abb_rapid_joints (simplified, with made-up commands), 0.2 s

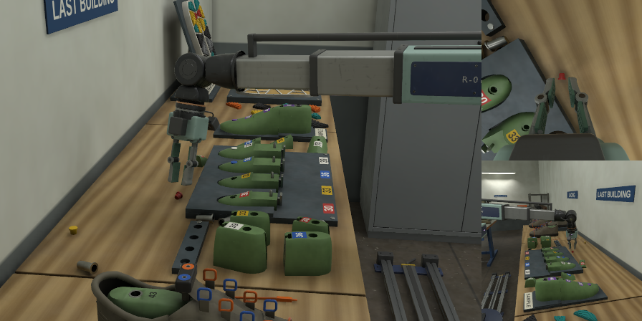R joints 16 86 137 137 15 -84 -83, 779 -144 49, 11 24 -96, 91 -42 0, 23. Torso joints 682. Camera 547 1041 517, 8 -94 -34, -100 -9 2
MoveAbsJ [15.8,85.7,136.8,136.8,15.4,-83.5,-82.5], v10, fine, tool0;
g_MoveTo 22.6;
Set_torso [682.5];

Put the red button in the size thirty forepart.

MoveAbsJ [15.7,83.8,138.2,138.2,15.5,-81.6,-82.9], v100, fine, tool0;
